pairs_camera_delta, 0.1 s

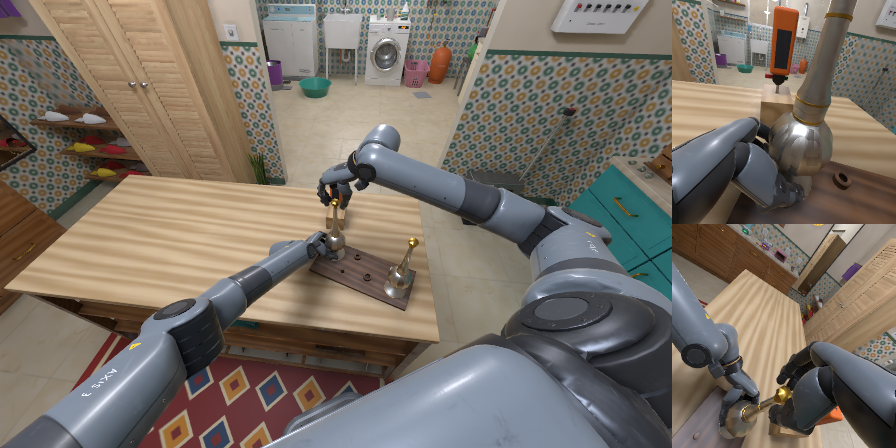R -2 -61 677, 1 66 75, -89 -33 31, 30, tips 17 24 123, 26 69 125, 6 71 124, -13 41 62. L -10 95 863, 69 48 55, 8 70 -71, 25, tips 22 -18 124, 26 -74 124, 6 -44 69, -13 -42 61. Base. Camera 740, 0 -66 -75

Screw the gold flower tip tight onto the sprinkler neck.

R: position x=+0 y=-3 z=+4 rotation rx=-0.5 ry=-16.8 rz=-18.5 grip=-1 thumb thumb_x=+0 thumb_y=+0 thumb_z=+0 index index_x=+0 index_y=+0 index_z=+0 middle middle_x=+0 middle_y=-1 middle_z=+1 ring ring_x=+0 ring_y=-1 ring_z=+4 | L: position x=-3 y=+11 z=+8 rotation rx=-0.9 ry=-0.7 rz=+0.7 grip=-15 thumb thumb_x=-4 thumb_y=-9 thumb_z=-2 index index_x=+0 index_y=+6 index_z=-1 middle middle_x=+0 middle_y=+0 middle_z=+0 ring ring_x=+0 ring_y=+0 ring_z=-1
